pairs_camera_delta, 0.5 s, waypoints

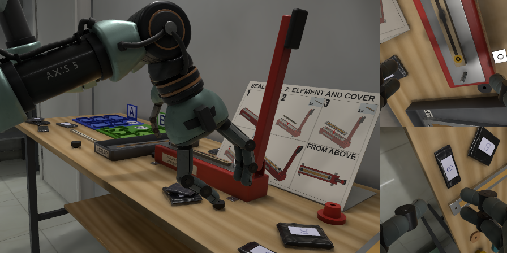R 54 84 491, 41 86 31, 83 -49 26, 36, tips 0 -27 146, 12 26 147, -12 26 147. L -44 0 1034, 27 89 36, -92 34 -17, 100, tips 0 60 146, 12 -58 147, -12 -57 147. Base. Camera 324, 4 -98 -19

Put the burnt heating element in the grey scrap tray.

R: position x=+0 y=+0 z=+0 grip=+1 thumb thumb_x=+0 thumb_y=+0 thumb_z=+0 index index_x=+0 index_y=+0 index_z=+1 middle middle_x=+0 middle_y=+0 middle_z=+1 | L: position x=+49 y=+11 z=-53 rotation rx=-8.4 ry=-15.3 rz=+3.0 grip=-34 thumb thumb_x=+0 thumb_y=-13 thumb_z=+0 index index_x=+0 index_y=+24 index_z=-14 middle middle_x=+0 middle_y=+23 middle_z=-14 | base forward=+0 left=+0 turn_left=+0.0
